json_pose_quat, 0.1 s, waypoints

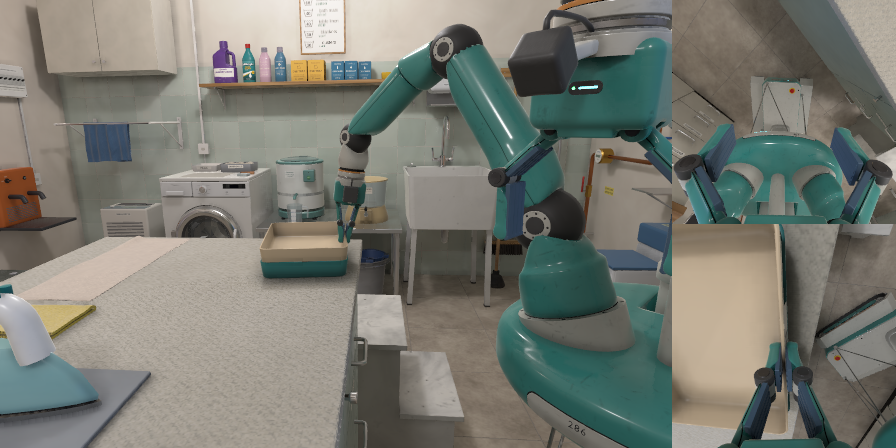R 117 -642 61, 10 -7 -99, -79 60 -12, 3. L 439 -8 237, 0 0 -100, 0 -100 0, 96. Camera 751 102 330, -62 -75 -24, -77 64 -2
{"right": {"position": [0.117, -0.642, 0.061], "rotation": [0.027, -0.441, 0.895, -0.055], "gripper": 0.003}, "left": {"position": [0.439, -0.008, 0.237], "rotation": [0.001, 1.000, 0.000, 0.000], "gripper": 0.096}}

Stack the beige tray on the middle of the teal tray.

{"right": {"rotation": [0.028, -0.441, 0.895, -0.057], "gripper": 0.018}, "left": {"position": [0.439, -0.007, 0.237]}}
